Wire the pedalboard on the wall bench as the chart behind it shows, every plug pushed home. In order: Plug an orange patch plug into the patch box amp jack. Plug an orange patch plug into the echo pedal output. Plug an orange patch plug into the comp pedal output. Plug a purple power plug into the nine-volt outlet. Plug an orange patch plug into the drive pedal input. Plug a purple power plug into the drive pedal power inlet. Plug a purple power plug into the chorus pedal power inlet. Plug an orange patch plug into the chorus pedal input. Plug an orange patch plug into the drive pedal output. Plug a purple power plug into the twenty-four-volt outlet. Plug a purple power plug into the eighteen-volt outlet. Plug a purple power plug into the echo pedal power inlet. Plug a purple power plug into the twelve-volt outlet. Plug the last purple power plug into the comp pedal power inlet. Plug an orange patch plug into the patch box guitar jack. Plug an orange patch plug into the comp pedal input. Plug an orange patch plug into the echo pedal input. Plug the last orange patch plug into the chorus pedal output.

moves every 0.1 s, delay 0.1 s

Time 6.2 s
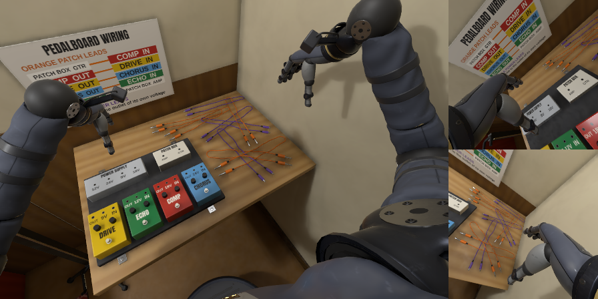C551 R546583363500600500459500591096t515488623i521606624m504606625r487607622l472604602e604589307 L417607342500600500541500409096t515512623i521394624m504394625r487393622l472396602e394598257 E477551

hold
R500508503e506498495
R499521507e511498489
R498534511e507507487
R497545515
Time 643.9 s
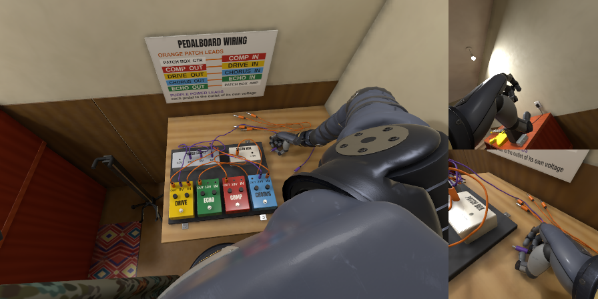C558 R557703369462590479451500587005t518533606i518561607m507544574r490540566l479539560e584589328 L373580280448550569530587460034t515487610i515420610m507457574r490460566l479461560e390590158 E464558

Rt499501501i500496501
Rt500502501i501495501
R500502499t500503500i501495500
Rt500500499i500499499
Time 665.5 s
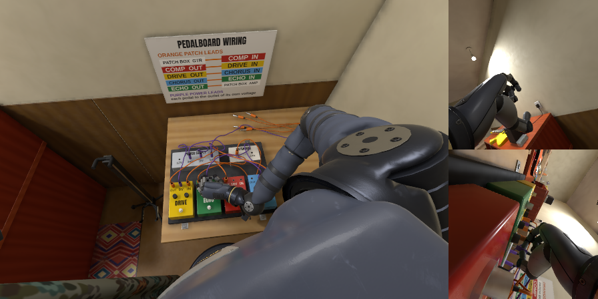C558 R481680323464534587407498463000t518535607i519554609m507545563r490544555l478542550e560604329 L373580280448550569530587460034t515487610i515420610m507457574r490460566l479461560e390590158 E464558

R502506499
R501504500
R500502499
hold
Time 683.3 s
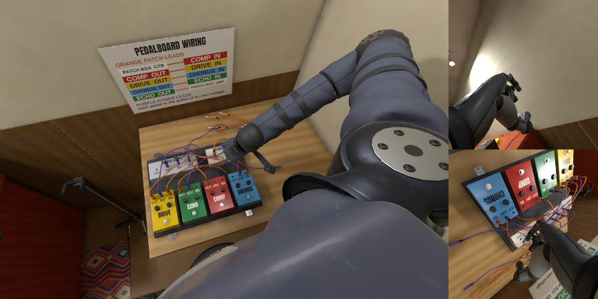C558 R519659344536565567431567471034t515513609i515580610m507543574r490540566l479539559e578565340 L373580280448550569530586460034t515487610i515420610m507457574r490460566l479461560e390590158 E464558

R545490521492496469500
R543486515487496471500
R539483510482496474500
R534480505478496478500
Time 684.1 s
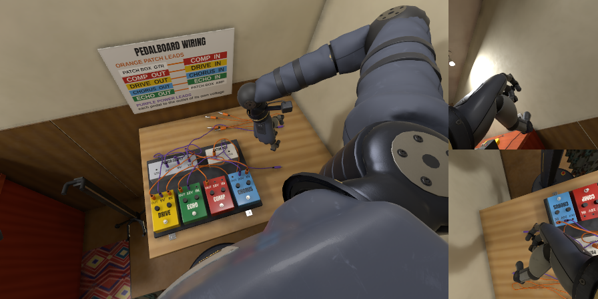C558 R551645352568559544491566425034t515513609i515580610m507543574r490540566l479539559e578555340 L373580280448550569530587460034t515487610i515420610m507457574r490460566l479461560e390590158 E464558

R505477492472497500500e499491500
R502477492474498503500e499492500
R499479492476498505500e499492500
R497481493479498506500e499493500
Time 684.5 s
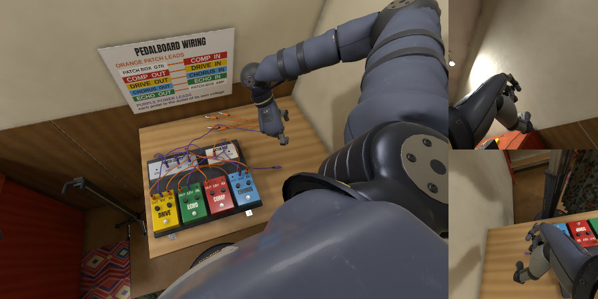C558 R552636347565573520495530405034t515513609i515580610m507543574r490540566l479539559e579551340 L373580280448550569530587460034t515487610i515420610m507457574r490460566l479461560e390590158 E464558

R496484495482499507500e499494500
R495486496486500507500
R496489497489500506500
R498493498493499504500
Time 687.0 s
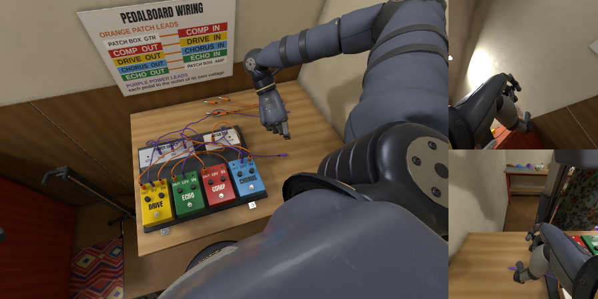C558 R550629344555584497495500400034t515513609i515580610m507543574r490540566l479539559e579548340 L373581280448550569530587460034t515487610i515420610m507457574r490460566l479461560e391590158 E464558

hold
hold
hold
R500503500t500501500i500499499
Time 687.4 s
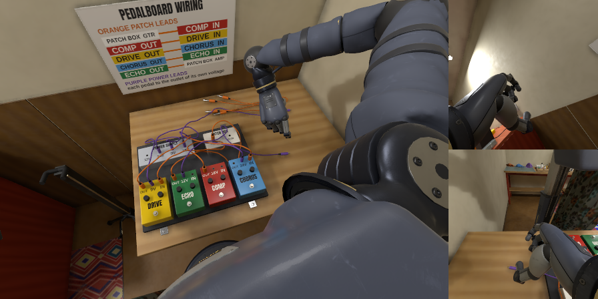C558 R550628344554584497495500400034t515513609i515580610m507543574r490540566l479539559e579548340 L373580280448550569530587460034t515487610i515420610m507457574r490460566l479461560e390590158 E464558

R500513500t502510497i502491497e499508501
R500524500t502513498i502488498e497518503
R500536499t502511498e492523504 Le500499500
R500544500t501508499e488526505
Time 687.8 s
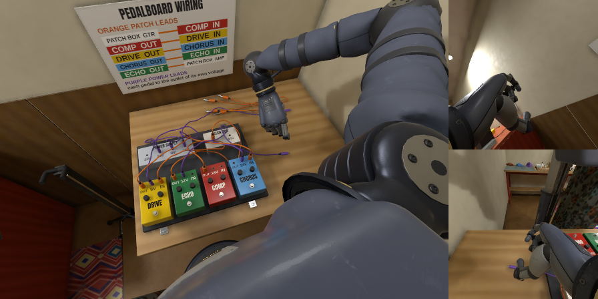C558 R550633344555584497495500400022t516521607i517573608m507543574r490540566l479539559e578551341 L373580280448550569530586460034t515487610i515420610m507457574r490460566l479461560e390590158 E464558

R500548500t500502500i500499500e484526506
R500546499t500498499i501495498m500500499r500500499e482523506
R499537499t500497500i500497500m499500500r500500501e485519504
R499526500t500502500
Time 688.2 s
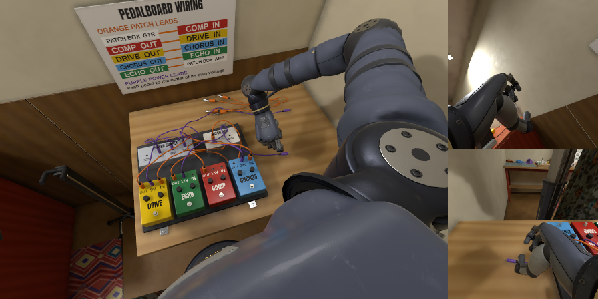C558 R550653343555583497495500400014t517527607i517568608m507543574r490540566l479539559e571562343 L373580280448550569530586460034t515487610i515420610m507457574r490460566l479461560e390590158 E464558

R500513500r500500501
Rt500506498i501494497m500500499r500500499
Rt500502500i500499500m500501501r499500500
R500500500t500503499i500496499m500501500r500500499
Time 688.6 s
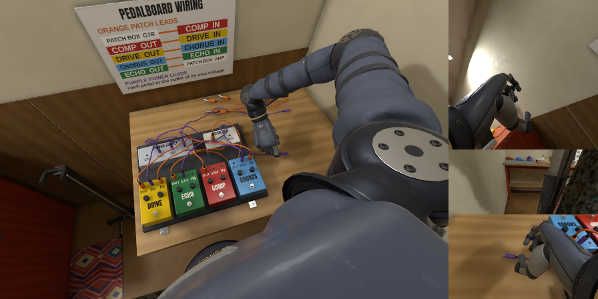C558 R550660343555584497495500400010t517529606i518565607m506543574r490540566l479539559e568566343 L373580280448550569530586460034t515487610i515420610m507457574r490460566l479461560e390590158 E464558

R502502500500499500500t500499501i499503501m500501501r500500501
R512513500500492501500e502508498
R521524501500486501500m500500501e503514496
R519526501500490500500
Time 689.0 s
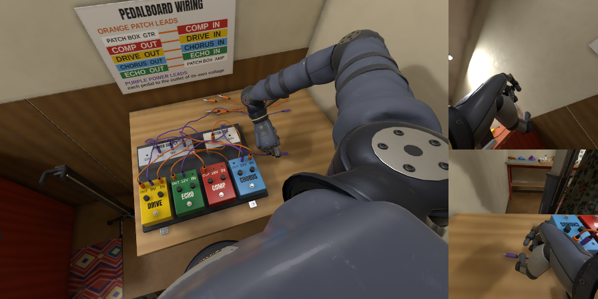C558 R552662344554584500500500400009t517530606i518564607m506544574r490540566l479539559e569567343 L373580280448550569530586460034t515487610i515420610m507457574r490460566l479461560e390590158 E464558

R511521500500496500500
R505515500r500500499
R503510501
R502506500
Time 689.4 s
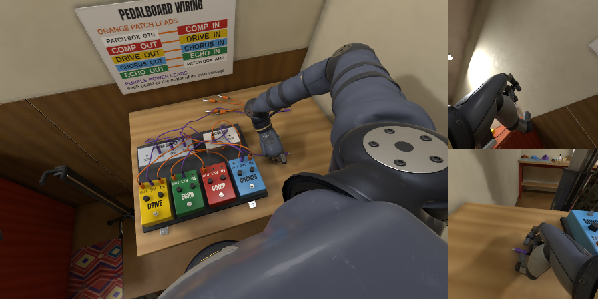C558 R558672344554584505510500400010t517529606i517565608m506544574r490540567l479539559e568573342 L373580280448550569530586460034t515487610i515420610m507457574r490460566l479461560e390590158 E464558

R501503500
R500502500
hold
hold
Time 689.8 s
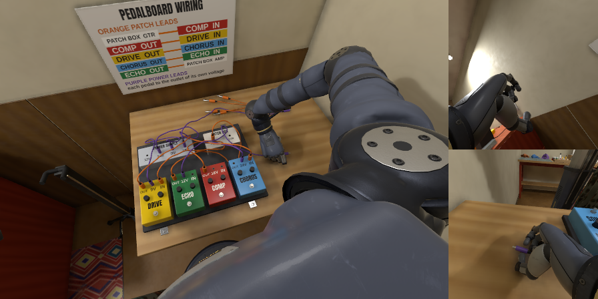C558 R558674344554584505510500400010t518529606i517565607m506544574r490540566l479539559e567574342 L373580280448550569530587460034t515487610i515420610m507457574r490460566l479461560e390590158 E464558

Rt500505500i501495500
hold
hold
Ri500495500
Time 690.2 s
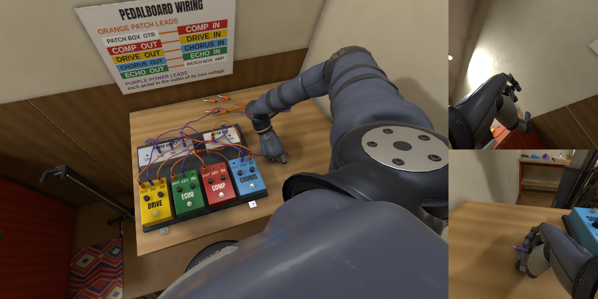C558 R558674344554584505510500400004t518533606i518561607m506544574r490540566l479539559e568574342 L373580280448550569530586460034t515487610i515420610m507457574r490460566l479461560e390590158 E464558

hold
Rt499501500i500495500
Rt499502500i500495500
Rt500499500i500499500
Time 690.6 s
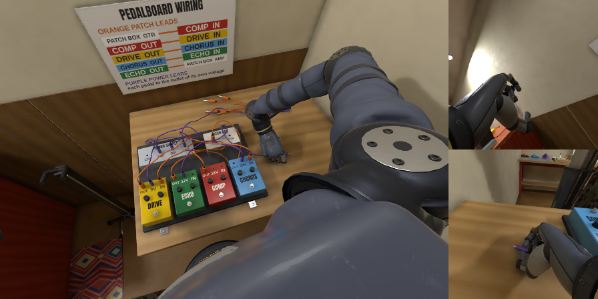C558 R558673344554584505510500400001t518534606i518557608m506543574r490540566l479539559e568574342 L373580280448550569530587460034t515487610i515420610m507457574r490460566l479461560e390590158 E464558

Rt500503498i501497498m500500498r500500499l500501499
Rt500505497i501495497m500500497r500500497l500500497
Rt500505498m500500497l501500497
Rm500500497r500500497l501501497
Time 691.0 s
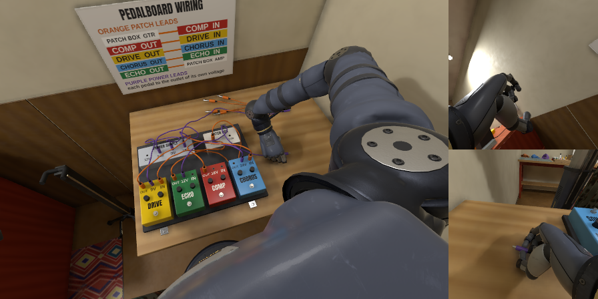C558 R558674344554584505510500400000t518535606i519556607m506544572r490540564l479539557e568574342 L373580280448550569530586460034t515487610i515420610m507457574r490460566l479461560e390590158 E464558

Rm500500497r500500497l501501498
Rm500500497r500500497l500500498
Rm500500497r500500497l500500498
hold
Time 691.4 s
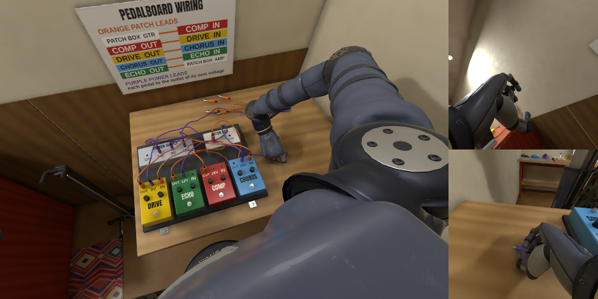C558 R558674344554584505510500400000t518535606i519556607m506544569r490540561l479540554e568574342 L373580280448550569530587460034t515487610i515420610m507457574r490460566l479461560e390590158 E464558

R500498500t501509496i502491496m500500497r500501498l500501499
R501495500t502516491i503485491l500501499
R500488500500500499500t502515492m500500497r500501498l500501499
R498479500t501511495i501489494l500501498
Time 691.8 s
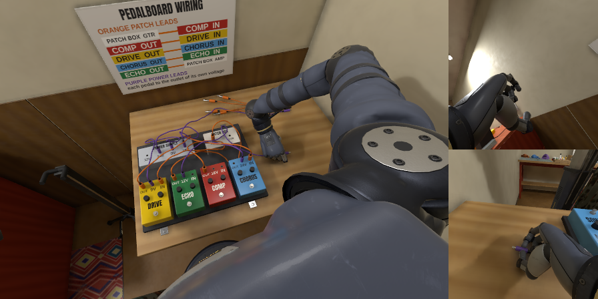C558 R558672344554584505510500400000t518535606i519555608m506544565r490541559l479541553e568574342 L373580280448550569530586460034t515487610i515420610m507457574r490460566l479461560e390590158 E464558

R497472500t501510496i501491495m500501498r499501498
R496469499t501510495l500501499
R496476499t501511494i500490493r499501499
R498489500t502513493i503488492r500502499
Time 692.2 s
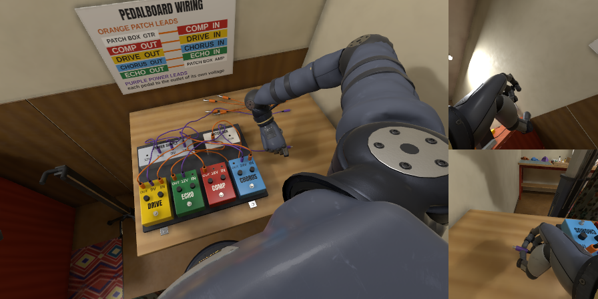C558 R557660344554584505510500400000t517536606i519555608m506545563r490542557l478542551e573568341 L373580280448550569530587460034t515487610i515420610m507457574r490460566l479461560e390590158 E464558

Rt502512494i503489493m500501499
Rt501509495i502491495
hold
hold
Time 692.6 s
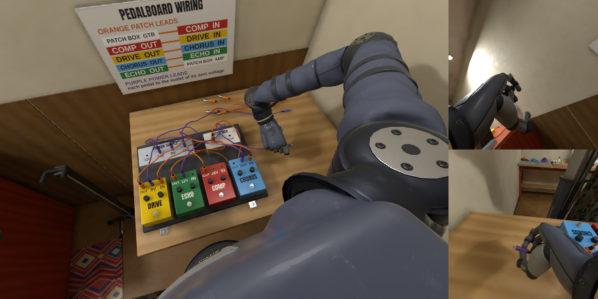C558 R556659344554584505510500400000t518536606i519555608m506546562r490543556l478542551e574567341 L373580280448550569530586460034t515487610i515420610m507457574r490460566l479461560e390590158 E464558

hold
R500500499
hold
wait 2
R497490504500504503500e505492499
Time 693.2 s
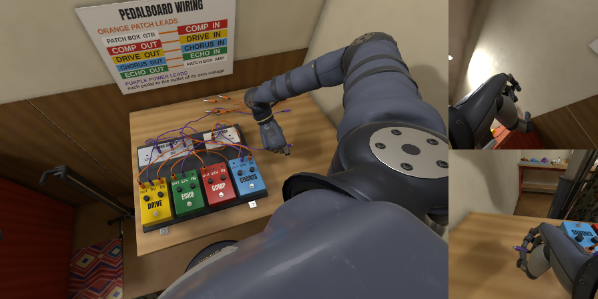C558 R556659344554584505510500400000t518536606i519555608m506546562r490543556l478542551e574567341 L373580280448550569530586460034t515487610i515420610m507457574r490460566l479461560e390590158 E464558

R492479510501508506500e511487497
R488470515502512508500e513485496
R485464517501515510500
R484461518501515511500
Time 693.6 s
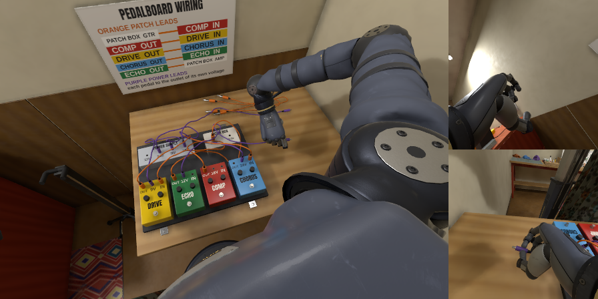C558 R553651348548588501499502400000t518536606i519555608m506546562r490543556l478542551e578562340 L373580280448550569530586460034t515487610i515420610m507457574r490460566l479461560e390590158 E464558

R484462518502515510500t501511494i501490493
R483463517502516510500t502513493i502488492
R482464516502516510500t502515492i503486491
R478467515503515510500t502514492i503487491
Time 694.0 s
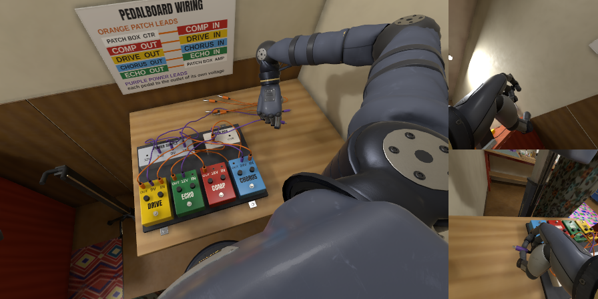C558 R545635355532594493475502403000t517536606i519555608m506546562r490543556l478542551e584557337 L373580280448550569530587460034t515487610i515420610m507457574r490460566l479461560e390590158 E464558

R474470513504515510500t502512494i503489493
R469473510505515510500t501510495i502491494
R466476507506515509500t501509495
R463479505507516508500t501510495i502490494e502492499 Le500501500
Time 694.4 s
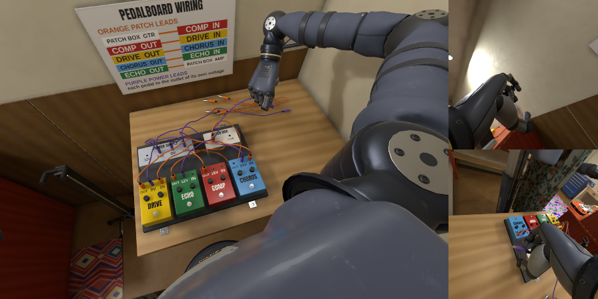C558 R531620361514599494450502413000t518536606i519555608m506546562r490543556l478542551e587554335 L373580280448550569530586460034t515487610i515420610m507457574r490460566l479461560e390590158 E464558

R461481505508516508500t502513493i503488492
R460482505508515509500t502515492i503486491
R460482504507515509500t502516490i503485489
R459482504507515508500t503518489i504483488
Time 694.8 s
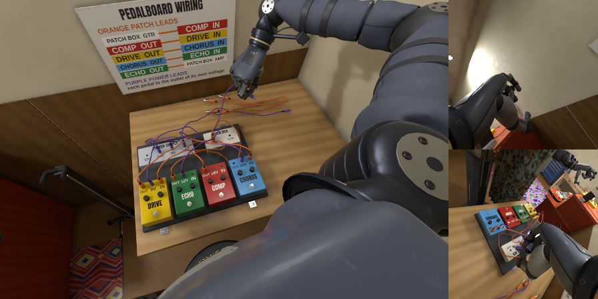C558 R515612363503600502433504426000t518536606i519555608m506546562r490543556l478542551e587552335 L373580280448550569530587460034t515487610i515420610m507457574r490460566l479461560e390590158 E464558

R459482504508515508500t503520487i504481486
R459484503509516508500
R459486501509516508500
R457489498509515506500e491491505
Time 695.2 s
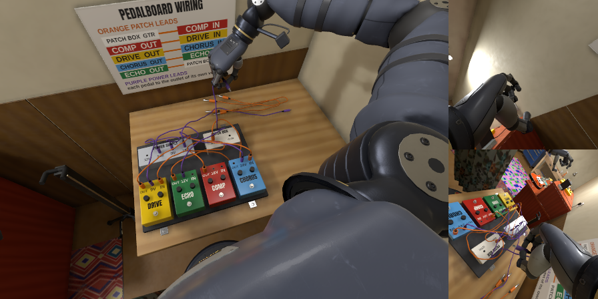C558 R495604365493599516416502446000t518536606i519555608m506546562r490543556l478542551e585550337 L373580280448550569530586460034t515487610i515420610m507457574r490460566l479461560e390590158 E464558

R457492496510515505500
R456495494511516504500
R456498492511516503500
R456499491512515502500
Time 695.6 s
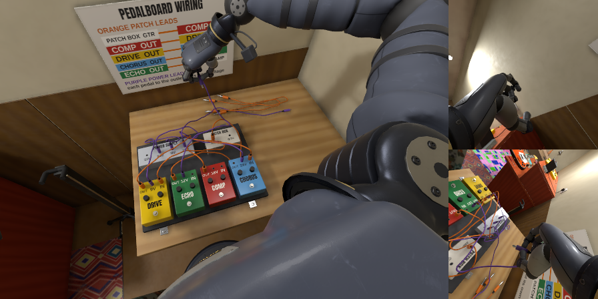C558 R478600364491595529406502465000t518536606i519555608m506546562r490543556l478542551e579546340 L373580280448550569530586460034t515487610i515420610m507457574r490460566l479461560e390590158 E464558

R456500490512515501500
R455501490512515502500
R455501490512516502500
R455501490512516502500
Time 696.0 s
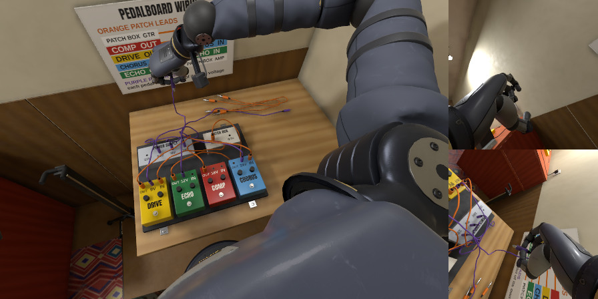C558 R459600361497589546401504488000t518536606i519555608m506546562r490543556l478542551e562542345 L373580280448550569530586460034t515487610i515420610m507457574r490460566l479461560e390590158 E464558

R456501490512516502500
R460506489512516501500e435504501
R464511487512516500500e435505496
R469517484512515499500e436510491
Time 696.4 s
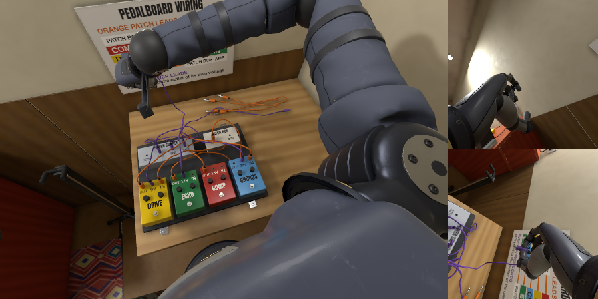C558 R441601356508580559401501512000t518536606i519555608m506546562r490543556l478542551e536543348 L373580280448550569530586460034t515487610i515420610m507457574r490460566l479461560e390590158 E464558

R474523481512515497500e435515485
R479529479512516496500e439519481
R484534478511516496500
R490535477510515496500
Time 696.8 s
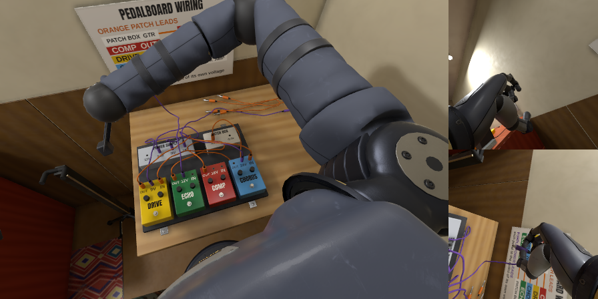C558 R429612348528567568407500538000t518536606i519555608m506546562r490543556l478542551e503552339 L373580280448550569530586460034t515487610i515420610m507457574r490460566l479461560e390590158 E464558

R495535478510515495500
R499536481510516495500t502518489i504482487
R502538483510516494500t501514493i503486491r500500499l500500499e471545468
R505540487509515494500t501509495i502490494m500500499e481556468
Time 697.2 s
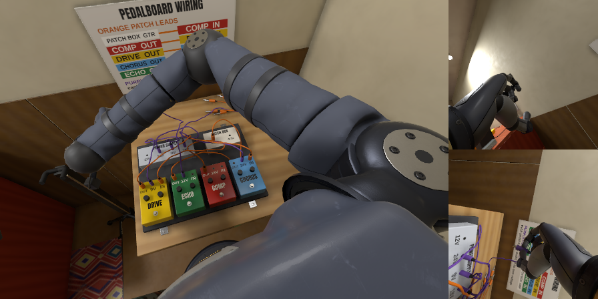C558 R428625340546556568417500556000t518536606i519555608m506546562r490543556l478542551e489562329 L373580280448550569530586460034t515487610i515420610m507457574r490460566l479461560e390590158 E464558

R507541490508514494500t501510495e489557467
R506537495506511495500m500499500e493546469
R503529499504508496500t501512493i502488492e494532473
R501516500t501514492i502486491m500500501l500500501e496517485
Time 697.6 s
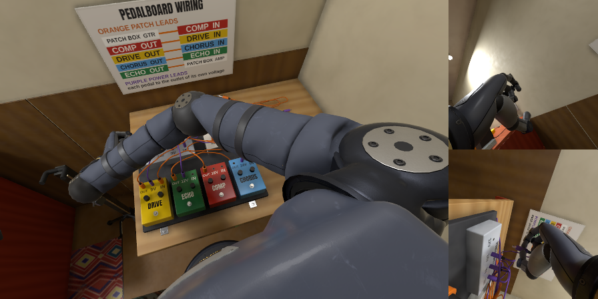C558 R431643335566543562432499574000t518536606i520556608m506545562r490543555l478542550e483588312 L373580280448550569530586460034t515487610i515420610m507457574r490460566l479461560e390590158 E464558

R500505500501500499500t502516490i503484489
Rt502515491i503485490
Rt501511494i502489493l501500500
Rt501509495i502491494
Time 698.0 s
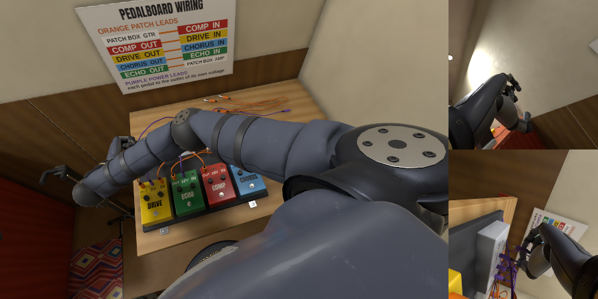C558 R431646335568541561433499575000t517536606i519555608m506545562r490543555l478542551e483589311 L373580280448550569530586460034t515487610i515420610m507457574r490460566l479461560e390590158 E464558

R500500500
hold
hold
hold
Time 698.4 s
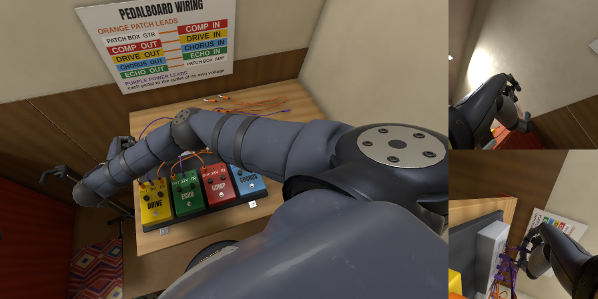C558 R431646335568541561433499574000t517536606i520555608m506545562r490543555l478542551e483589311 L373580280448550569530586460034t515487610i515420610m507457574r490460566l479461560e390590158 E464558

hold
hold
hold
hold
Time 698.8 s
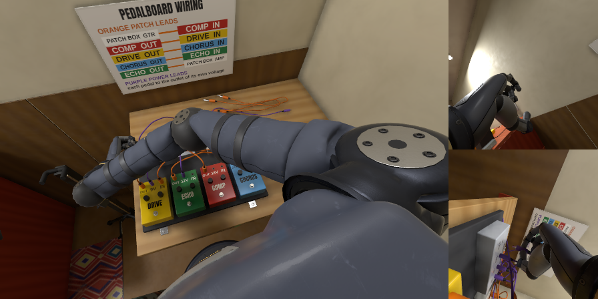C558 R431646335568541561433499574000t517536606i520555608m506545562r490543555l478542551e483589311 L373580280448550569530586460034t515487610i515420610m507457574r490460566l479461560e390590158 E464558

R500501500
R499505501502500498500
R499509502504500496500
R499506501503500497500
R500502500501500499500
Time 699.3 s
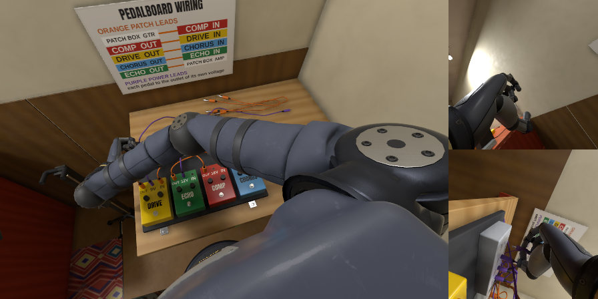C558 R431648336569537562433498575000t517536606i520555608m506545562r490543555l478542551e481591308 L373580280448550569530586460034t515487610i515420610m507457574r490460566l479461560e390590158 E464558

hold
hold
R500500500
hold
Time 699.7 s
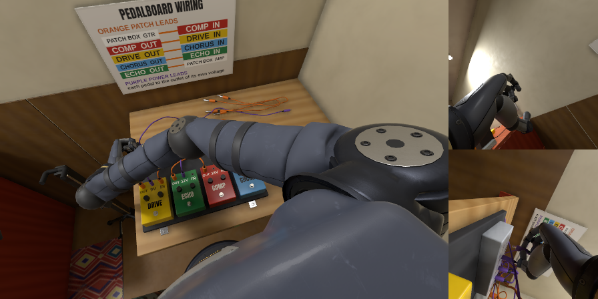C558 R431648336569536563433498575000t517536606i520555608m506545562r490543555l478542551e481591307 L373580280448550569530587460034t515487610i515420610m507457574r490460566l479461560e390590158 E464558

R499502501e501505497
R499505503e502508495
R499506503e501508494
R499506501t503509495i501491495e501507495
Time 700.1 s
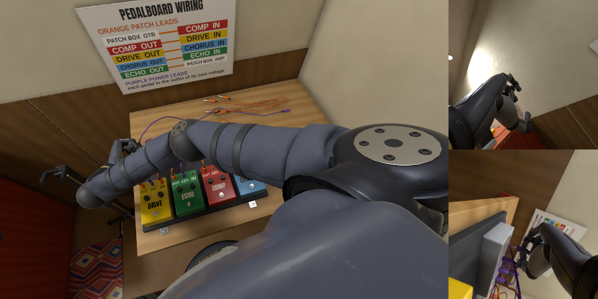C558 R431649337569536563433498575000t517536606i520555608m506545562r490543555l478542551e482593306 L373580280448550569530586460034t515487610i515420610m507457574r490460566l479461560e391590158 E464558

R500506500e501507496
R500505500e501506496
R500503500e501505496
R500502498e501505496
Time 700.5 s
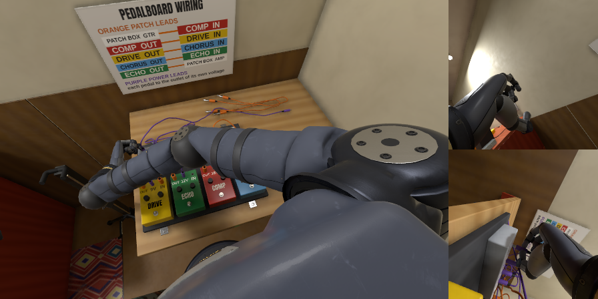C558 R430652337569536563433498575000t519536606i519555608m506545562r490543555l478542551e482597303 L373580280448550569530586460034t515487610i515420610m507457574r490460566l479461560e390590158 E464558

R500501497e500505496
R499501497t501511494i502489493r500500501e500505496
R500501498t501513493i502487492e501505498
R503502498t502515491i503485490e504505501
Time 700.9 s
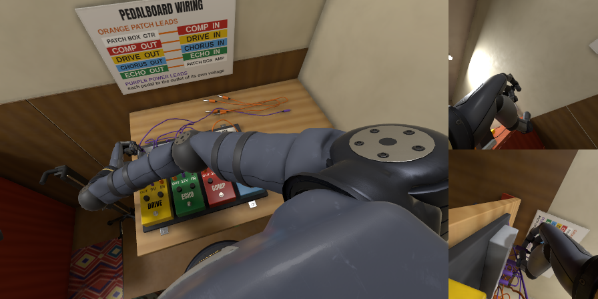C558 R430652336569536563433498575000t518536606i520556608m506545562r490543556l478542551e483598302 L373580280448550569530586460034t515487610i515420610m507457574r490460566l479461560e390590158 E464558

R505502499t502517490i502483488e505505502
R504503500t503519488i503482486e504505500
Rt503520488i504481486e502505499
hold
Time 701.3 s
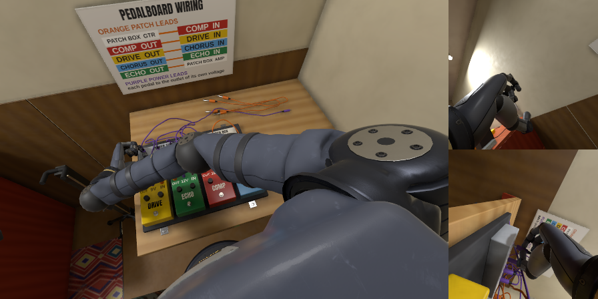C558 R431652336569536563433498575000t518536606i519555608m506545562r490543556l478542551e484600302 L373580280448550569530587460034t515487610i515420610m507457574r490460566l479461560e390590158 E464558

hold
hold
hold
R501498500
R501493500
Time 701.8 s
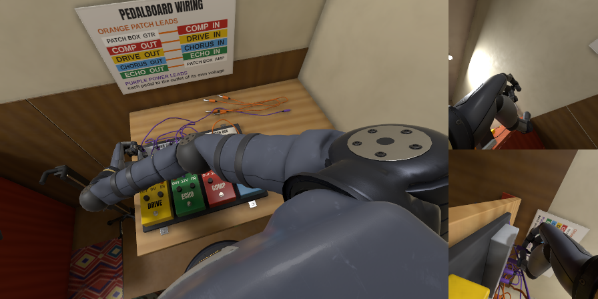C558 R431652336569536563433498575000t518537606i519556608m506545562r490543556l478542551e484600302 L373580280448550569530587460034t515487610i515420610m507457574r490460566l479461560e390590158 E464558

R501489501t503518489i504482487e503501505
R500488500t502513493i503486491m500500499r499501499e504501504
R500492500t501509496i502490494l500500499e502500502
Rt501508496i502491494
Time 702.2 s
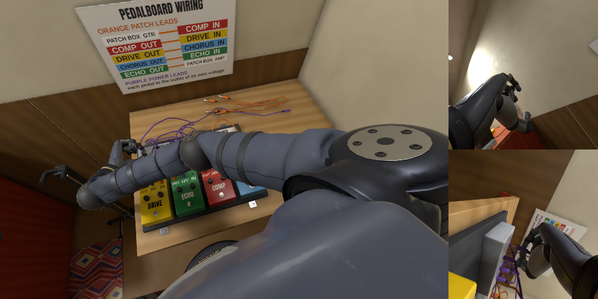C558 R431648336569536563433498574000t518536606i519555608m506545562r490543556l478542551e486600304 L373580280448550569530586460034t515487610i515420610m507457574r490460566l479461560e390590158 E464558

hold
R500500500t501509495m500500501l500500501
R501500500
R503504503
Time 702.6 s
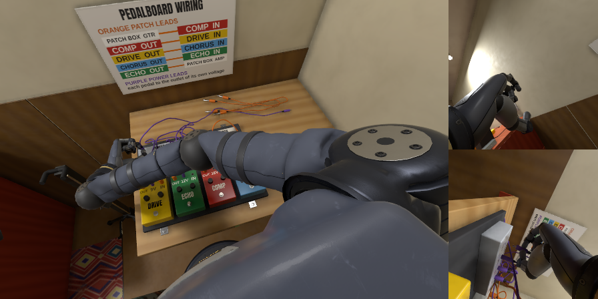C558 R431648336569536563433498574000t518536606i519555608m506545562r489544555l478542550e486600305 L373580280448550569530586460034t515487610i515420610m507457574r490460566l479461560e391590158 E464558

R504508506
R503508505e503508496
R501507502e503508494
R500505500e500505495
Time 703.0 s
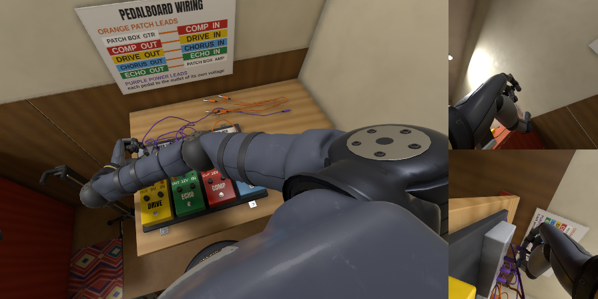C558 R432650337569535563433498575000t518536606i519555608m506545562r489544555l477542551e487602304 L373580280448550569530586460034t515487610i515420610m507457574r490460566l479461560e390590158 E464558

R500504500
R500502499
R499501498
R499501497
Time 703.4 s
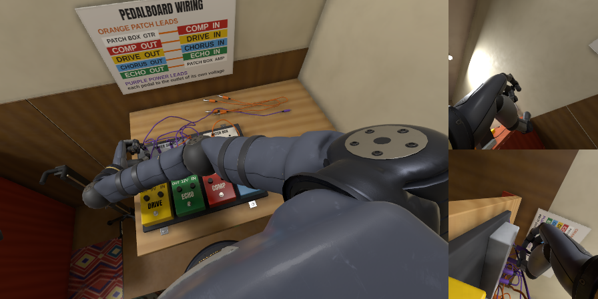C558 R432652337569535563433498575000t518536606i519555608m506545562r489544555l477542551e487603303 L373580280448550569530586460034t515487610i515420610m507457574r490460566l479461560e390590158 E464558

R499501497
R499501497t501510495i502490494r500499500
R499501497t502512493i503488492
R499501497t502514492i503486490
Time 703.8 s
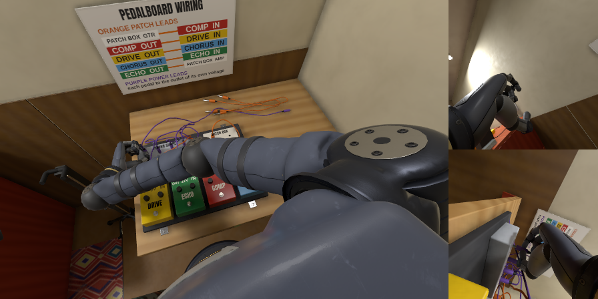C558 R431652336569535563433498574000t518536606i519556608m506545562r489544555l477542551e487603302 L373580280448550569530587460034t515487610i515420610m507457574r490460566l479461560e390590158 E464558

R499500498t502512494i503488492
Rt501509496i502490494l501500500
R500501500t501511495i502488493
Rt501513493i503487491
